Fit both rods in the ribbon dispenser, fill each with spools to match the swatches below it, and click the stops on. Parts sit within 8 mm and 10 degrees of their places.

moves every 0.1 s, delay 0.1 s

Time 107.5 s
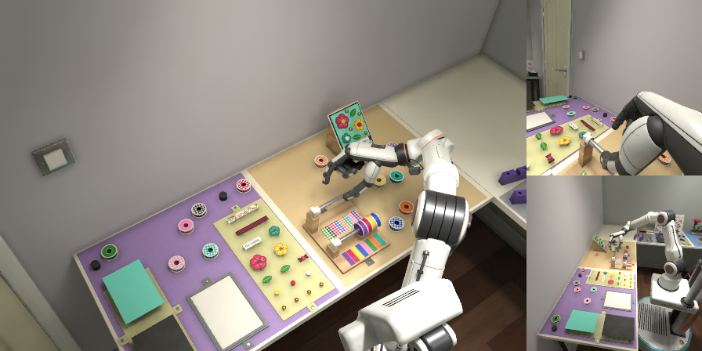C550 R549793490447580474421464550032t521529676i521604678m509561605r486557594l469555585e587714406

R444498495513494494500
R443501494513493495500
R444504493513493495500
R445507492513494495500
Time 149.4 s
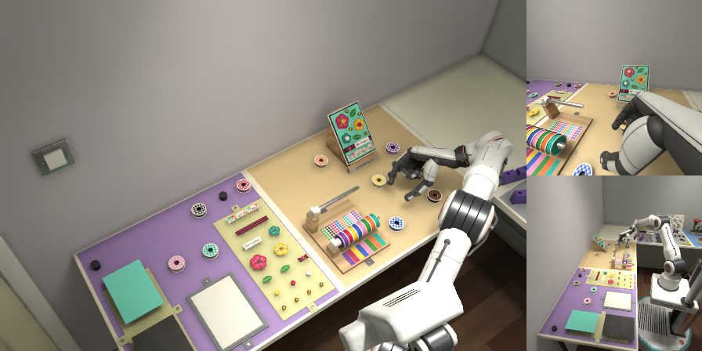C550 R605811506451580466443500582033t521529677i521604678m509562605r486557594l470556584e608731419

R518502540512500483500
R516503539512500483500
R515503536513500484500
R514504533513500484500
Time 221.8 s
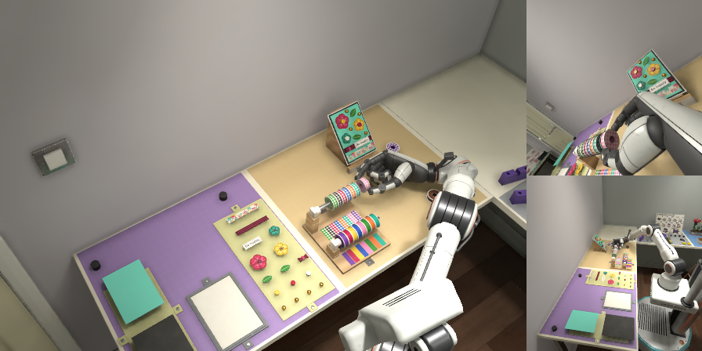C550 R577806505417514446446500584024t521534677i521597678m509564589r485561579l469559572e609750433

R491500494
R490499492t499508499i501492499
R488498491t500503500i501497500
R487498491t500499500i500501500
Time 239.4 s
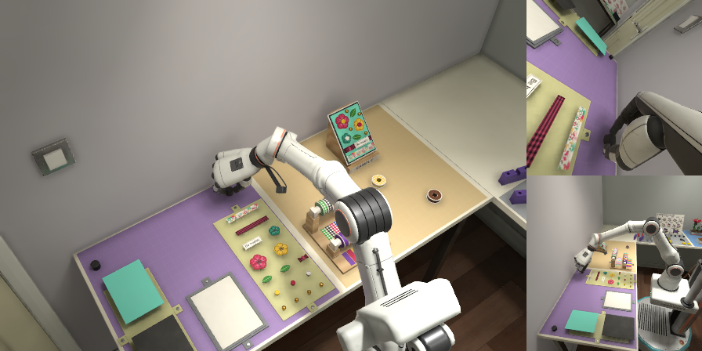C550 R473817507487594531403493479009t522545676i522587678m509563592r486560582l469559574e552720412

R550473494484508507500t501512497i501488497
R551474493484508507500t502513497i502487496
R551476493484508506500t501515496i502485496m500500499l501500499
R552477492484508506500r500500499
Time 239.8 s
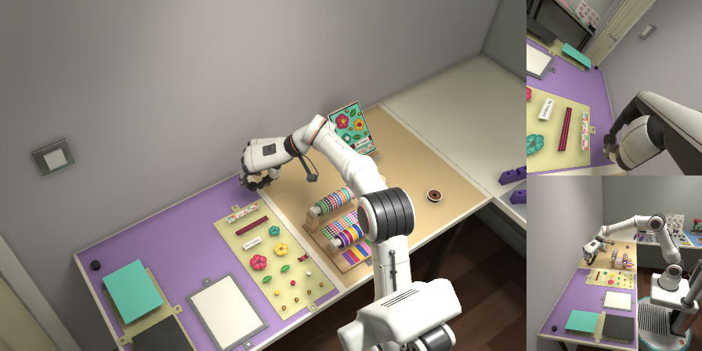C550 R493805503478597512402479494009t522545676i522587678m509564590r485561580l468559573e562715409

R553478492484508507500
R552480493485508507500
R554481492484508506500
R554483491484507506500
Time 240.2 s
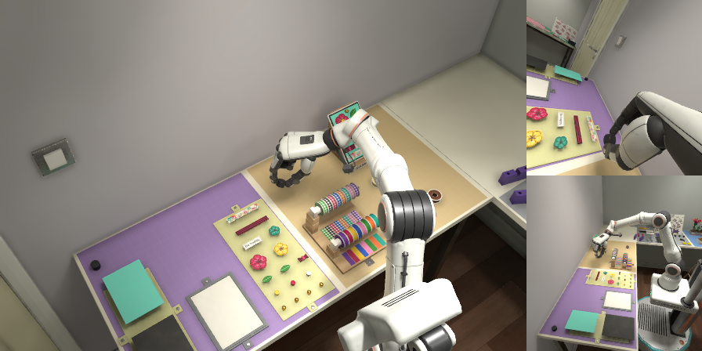C550 R515796499468594495406468512009t522545677i522587679m509564589r485561579l469559572e572713407

R555485492484507507500
R555488492484508507500
R555492491484508507500
R556496490484507507500
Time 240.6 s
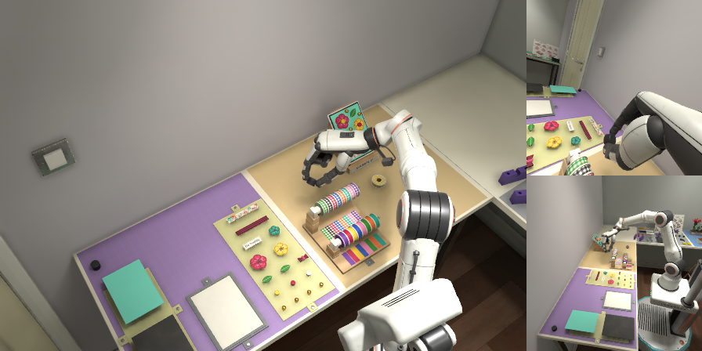C550 R537789494456587479412463531009t522545677i522587679m509564589r485561579l469559572e581714407

R557501490484507507500
R556507491484507506500
R555514492484507506500
R553521492484507507500
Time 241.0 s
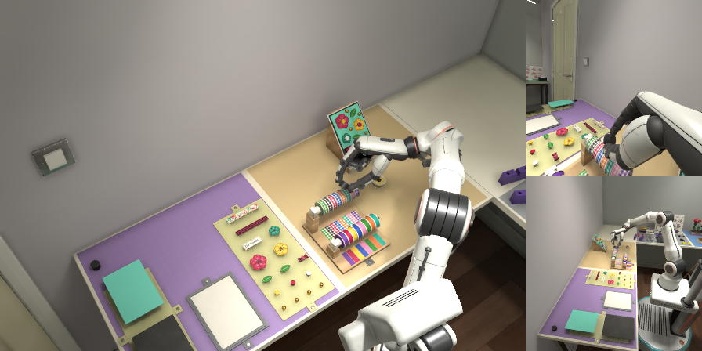C550 R560788490443576467421462549009t522545677i522587679m509564589r485561579l469559572e592717409

R551527492485507507500
R547532493485507507500
R542536493485507507500
R532537493485508507500
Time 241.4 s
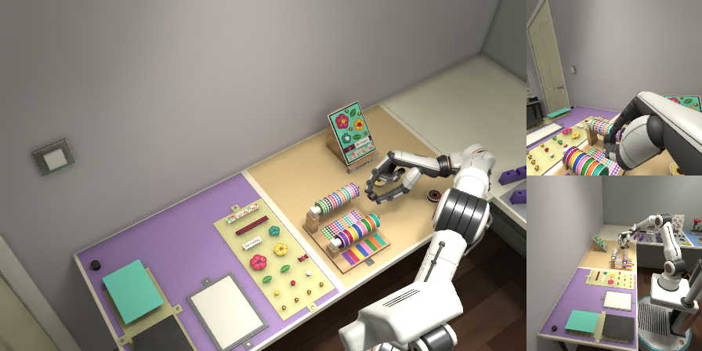C550 R582798486431560459432467566009t522545677i522587679m509564589r485561579l469559572e605726415

R521537493485508507500
R511532494487507506500
R502523495490505504500
R498512497494503502500
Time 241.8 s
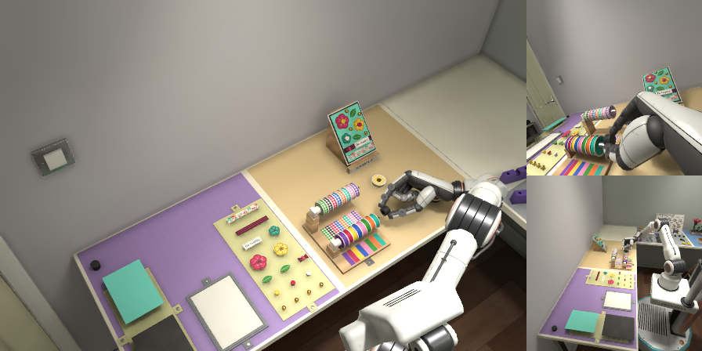C550 R592812484420542457444476579009t522545677i522587679m509564589r485561579l469559572e615737420

R498505498
Rt502510498i502490497
Rt501507499i501493498
Rm500500501r500500501l501500501
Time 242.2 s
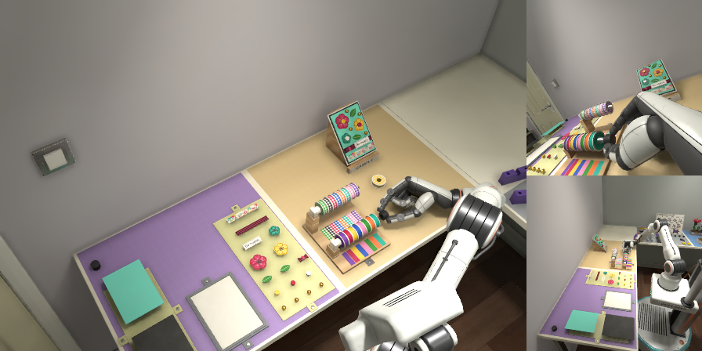C550 R591816483418538457447479582009t522545677i522587679m509564589r485561579l469559572e616739421

hold
Rt501508498
R498499499
hold
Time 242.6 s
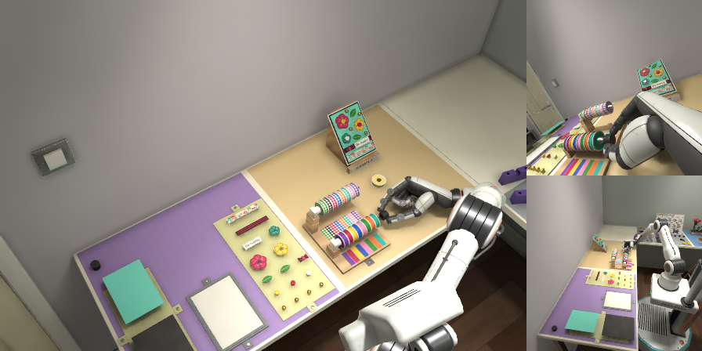C550 R591816483418538457447479582010t522544677i522587679m510564590r486561580l469559573e616739421

Rm500499501r500500501l501499501
hold
hold
R497499497t500509497i501491497r500500499
R494498495t501509497m500501499l500501499
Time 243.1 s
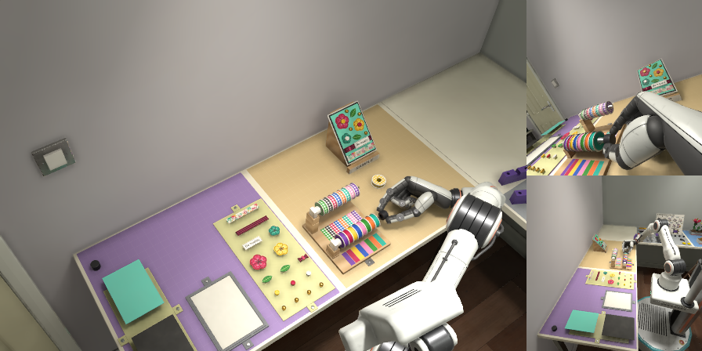C550 R591816483418538457447479582009t522545677i522587679m510563591r486561582l469558574e616738421

R493498495r500501498
R494499496l500501499
R493500495m499500499
R492499494
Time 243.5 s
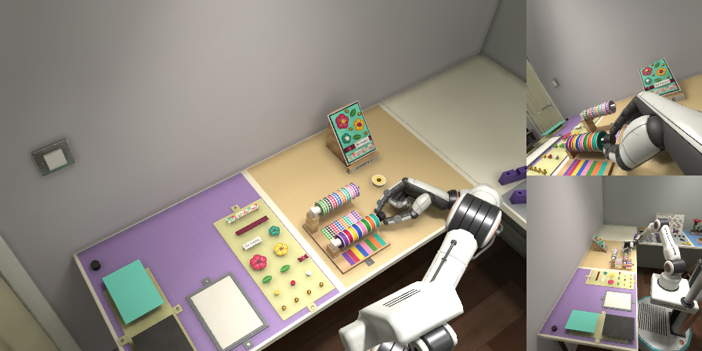C550 R588815481418538457447479582009t522545676i522587678m510564590r486561580l469559573e615737420

R493499495
R494499495
hold
R499499499t501510498i502490498
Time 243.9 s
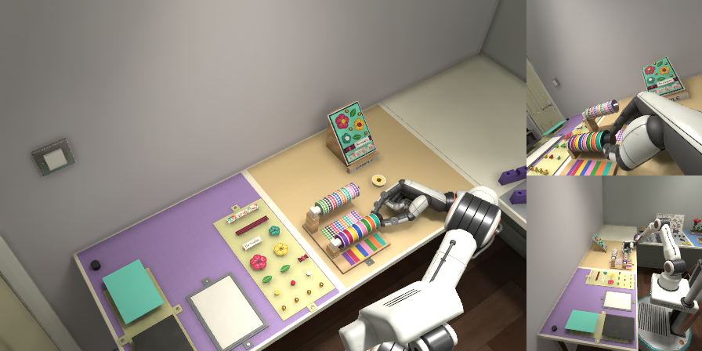C550 R586815480418539457447479582009t522545676i522587678m509564589r486561580l469559573e613735419

R502500501t501512498i502488497
R504500502t501514497i502486496
R503499502t501509498i501490497l500500499
Rt501511497i501489497
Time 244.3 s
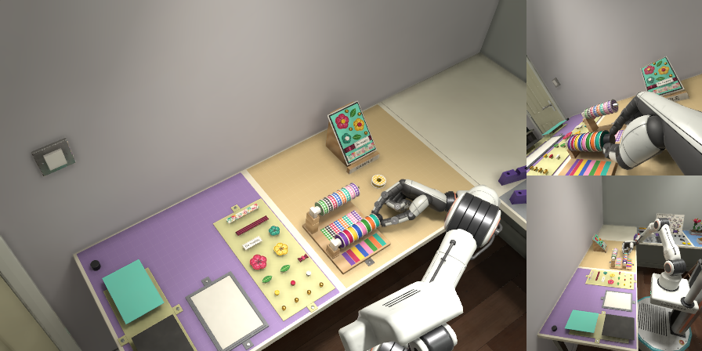C550 R586816480419538456446479582009t522545677i522587678m509564589r486561580l469559573e614735419

Rt501513496i502487496
Rt501515495i502485495l501500500
Rt501516495i502484495
R501499500t500507498i501492498
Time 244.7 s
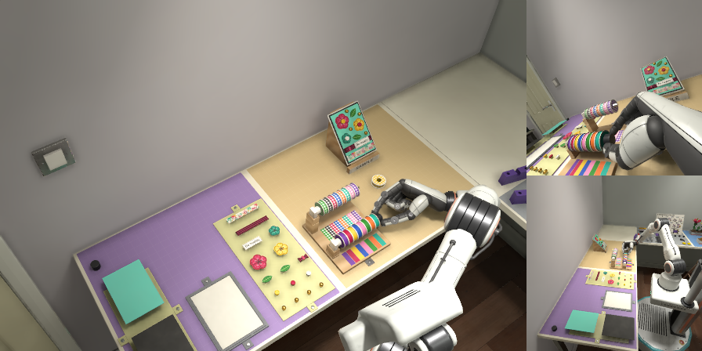C550 R586816480419538457446479582009t522545677i522587678m509564589r486561580l468559572e614735420

R500499500t500500501i500501500l499500500
R503498501t500499500i500501500
R508497504t500499500i500502500
R514495507t500498500i500502500l501500500
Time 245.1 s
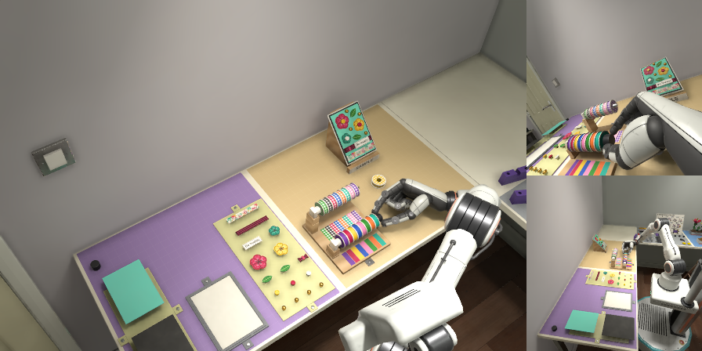C550 R587815481418539457447479582011t522544677i522589679m509564589r486561580l467559572e614736420

R519492510t500499500i500501500m500499502r500499501l501499501
R514485508502499499500t500495500i499505500m500499507r500497505l501499502
R502478502504497497500t499491500i499510500m500499505r500498504l502497507
R486472496507496495500t499491500m500499510r500498509l501498505
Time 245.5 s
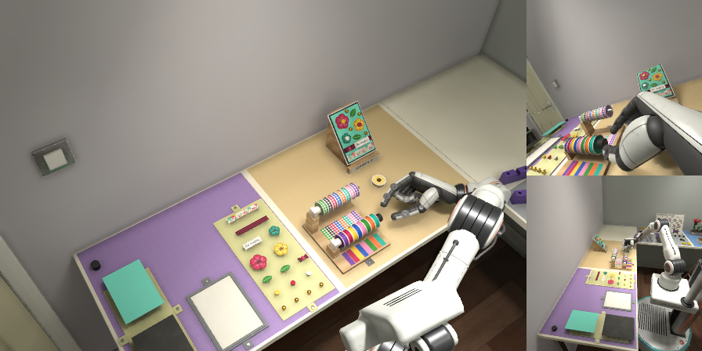C550 R594811485419540457446478581016t522540677i522593679m509562593r486559582l468558574e616738420

R474470492508495495500m500500506r500499506l501498508
R463471490508495495500m500501506r500500505
R455473489508495495500m500500503r500500503l501499505
R450477488508495495500m500500503r500500503
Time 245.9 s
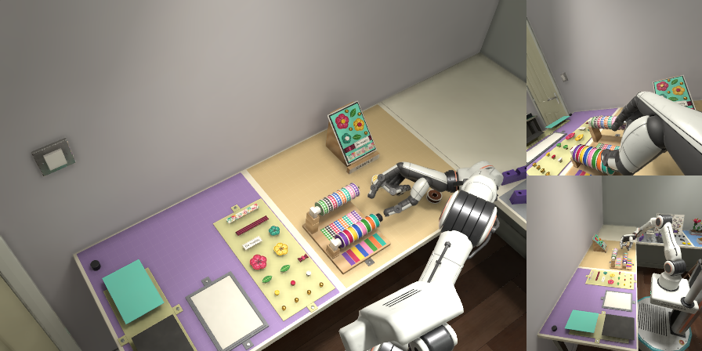C550 R581799481426552457438474574027t521533677i521600679m509562601r486558590l469555582e607727414

R448481488508495495500m500500503l501500502
R446485488508495495500m500500503r500499502
R445488488508496496500
R445492489508496496500
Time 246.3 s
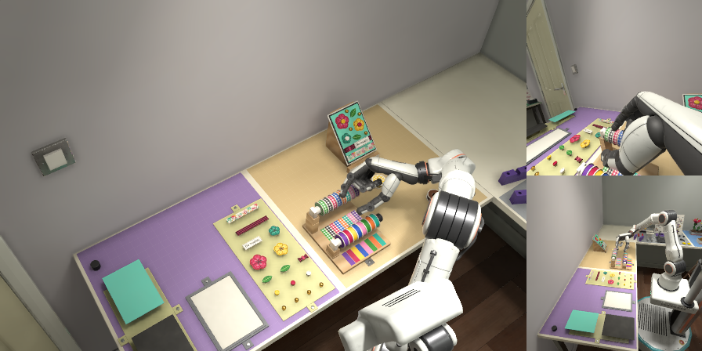C550 R559793477434563458430471565027t521533677i521600679m509562605r486557593l470555585e593715405

R445495489508496495500
R445498489508496495500
R444500489509496496500
R445501489509496496500
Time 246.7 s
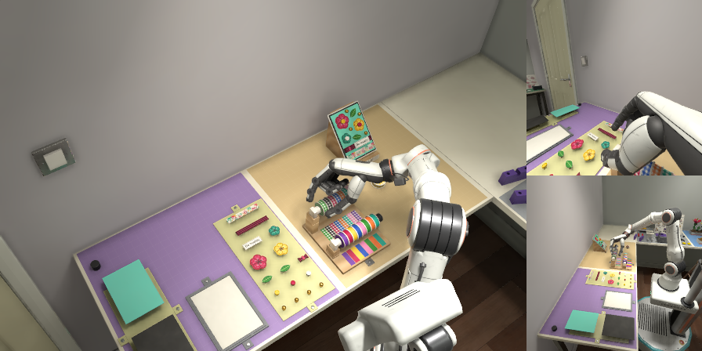C550 R535792472443572461423469556027t521533677i521600679m509561605r486557593l470555585e582709397

R444502488509496496500
R444503488509496495500
R444504489509496495500
R444504489509496496500
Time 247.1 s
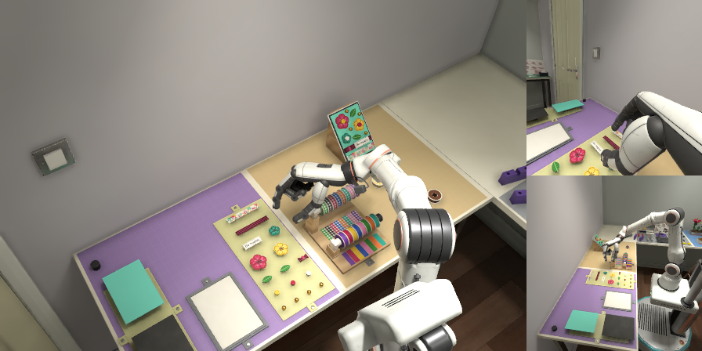C550 R512794468451581467417469546027t521533677i521600679m509561605r486557593l470555585e574706390

R445505489509496496500
R445505489509497496500
R445505489509497496500
R444505488509496496500
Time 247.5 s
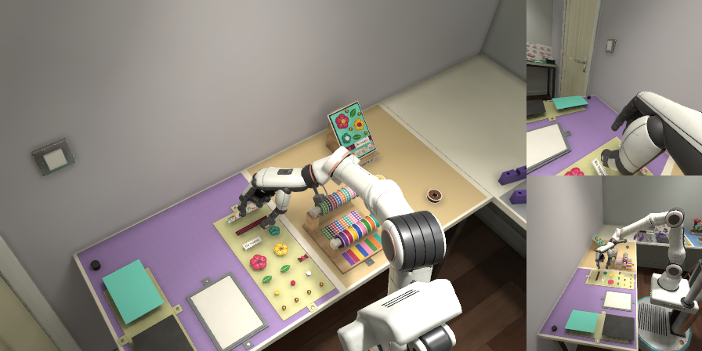C550 R488797464460588474412471537027t521533677i521600679m509561605r486557593l470555585e568705386

R445505488509496496500
R445506489509496496500
R445506489509496496500
R445507488509496497500
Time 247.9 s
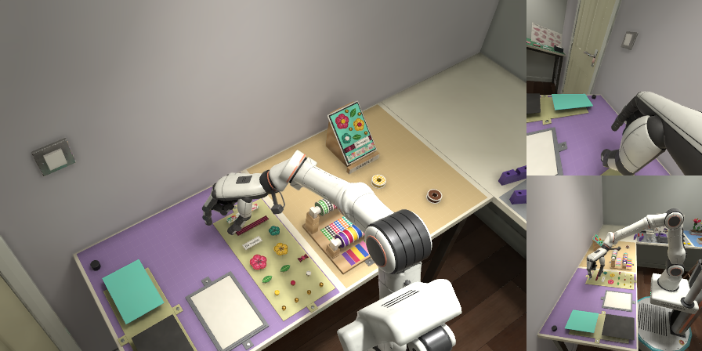C550 R465800460469594482407474526027t521533677i521600679m509561605r486557593l470555585e562705386

R445506488509496497500
R445507488509496496500
R445507488509496496500
R445507488509496497500
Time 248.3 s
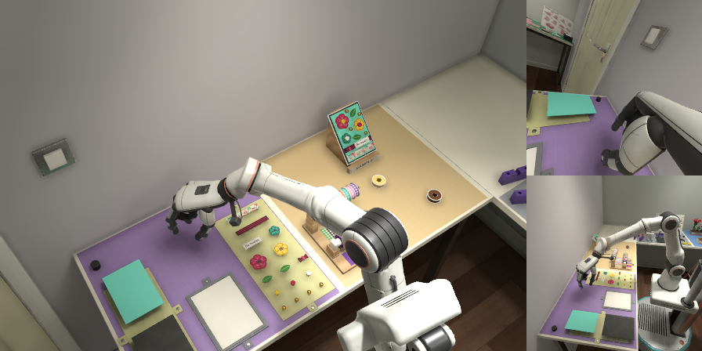C550 R441803456478597492404479517027t521533677i521600679m509561605r486557593l470555585e552708389

R446507488509496497500
R445508487509495497500
R446508487509495497500
R446508487509496497500
